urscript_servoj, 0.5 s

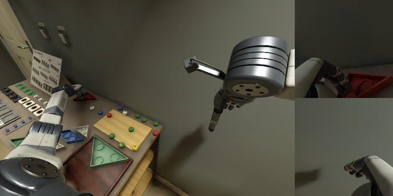R joints 115 20 -91 114 -101 93 -82, 469 5 334, 0 0 -100, 100 -9 0, 96, tips 15 -12 123, 21 106 124, 4 106 125, -13 107 122, -28 104 102. L joints 25 53 17 40 49 -35 -18, 519 826 48, 25 18 -95, -76 -57 -31, 14, tips 15 -32 124, 24 -61 125, 6 -61 125, -10 -40 66, -22 -39 60. Torso joints 693. Base. Camera 123 44 617, 67 40 -62, 51 -86 0
servoj([2.0121, 0.3463, -1.5804, 1.9893, -1.7713, 1.6285, -1.4283]) # right
rq_move(0) # right
set_thumb([0.015, -0.012, 0.123]) # right
set_index([0.021, 0.106, 0.124]) # right
set_middle([0.004, 0.106, 0.125]) # right
set_ring([-0.013, 0.107, 0.122]) # right
set_little([-0.028, 0.104, 0.102]) # right
servoj([0.4439, 0.9318, 0.3032, 0.6909, 0.8571, -0.6188, -0.3129]) # left
rq_move(217) # left
set_thumb([0.015, -0.032, 0.124]) # left
set_index([0.024, -0.061, 0.125]) # left
set_middle([0.006, -0.061, 0.125]) # left
set_ring([-0.010, -0.040, 0.066]) # left
set_little([-0.022, -0.039, 0.060]) # left
set_torso([0.693])
set_base([0.000, 0.000, 0.0000])

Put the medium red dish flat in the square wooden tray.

servoj([0.4552, 0.9049, 0.2962, 0.6355, 0.8755, -0.5641, -0.3676]) # left
rq_move(216) # left
set_ring([-0.010, -0.040, 0.065]) # left
set_little([-0.021, -0.038, 0.059]) # left
set_base([0.000, 0.000, -0.0001])
